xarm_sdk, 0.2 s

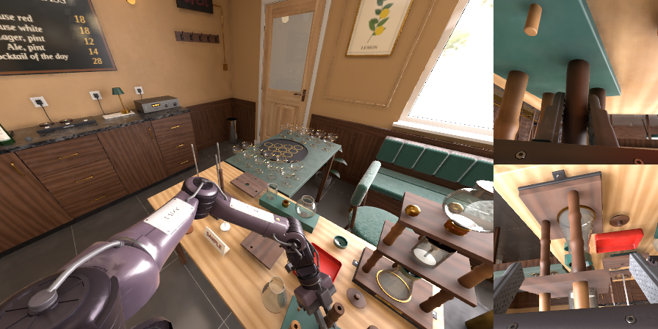R 549 -438 211, 24 67 -70, -94 34 1, 110. L 372 -84 56, -35 -61 -71, 87 -50 0, 22. Base. Head 30 33. Camera 133 42 697, 72 43 -55, 51 -86 0
right.set_servo_cartesian([549.3, -438.3, 211.5, 179.5, 45.4, -110.0])
right.set_gripper_position(850)
left.set_servo_cartesian([372.1, -84.3, 56.3, 179.9, 44.7, 59.9])
left.set_gripper_position(166)
base.move(0.0, 0.0, 0.0)
head.move(30.4, 32.9)

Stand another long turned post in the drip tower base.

right.set_servo_cartesian([549.3, -438.4, 211.4, 179.5, 45.4, -110.0])
left.set_servo_cartesian([371.8, -84.9, 64.6, 179.9, 44.7, 59.9])
left.set_gripper_position(0)
base.move(-0.1, 0.0, 0.0)
head.move(30.4, 33.0)
